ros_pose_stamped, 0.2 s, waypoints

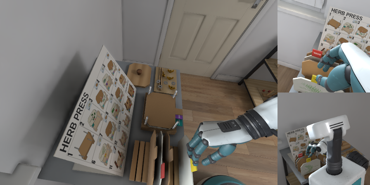R 541 -287 213, 23 38 -90, 95 -27 13, 13, tips 15 33 124, 24 61 126, 7 61 126, -10 40 66, -22 39 60. Base. Camera 746 -232 608, -11 -58 -80, -99 9 8
pose: {position: {x: 0.5412, y: -0.2867, z: 0.2134}, orientation: {x: -0.769, y: -0.598, z: -0.211, w: 0.080}}
gripper: {position: 0.0134}
thumb: {thumb_x: 0.0151, thumb_y: 0.0329, thumb_z: 0.1241}
index: {index_x: 0.0239, index_y: 0.0612, index_z: 0.1256}
middle: {middle_x: 0.0065, middle_y: 0.0613, middle_z: 0.1257}
ring: {ring_x: -0.0098, ring_y: 0.0401, ring_z: 0.0659}
little: {little_x: -0.0218, little_y: 0.0387, little_z: 0.0599}
base: {forward: 0.0000, left: 0.0000, turn_left: 0.000}

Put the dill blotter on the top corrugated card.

pose: {position: {x: 0.5412, y: -0.2867, z: 0.1834}, orientation: {x: -0.769, y: -0.598, z: -0.210, w: 0.080}}
gripper: {position: 0.0144}
thumb: {thumb_x: 0.0152, thumb_y: 0.0326, thumb_z: 0.1234}
index: {index_x: 0.0238, index_y: 0.0612, index_z: 0.1256}
middle: {middle_x: 0.0066, middle_y: 0.0618, middle_z: 0.1257}
ring: {ring_x: -0.0100, ring_y: 0.0400, ring_z: 0.0653}
little: {little_x: -0.0216, little_y: 0.0386, little_z: 0.0599}
base: {forward: -0.0002, left: 0.0001, turn_left: 0.000}
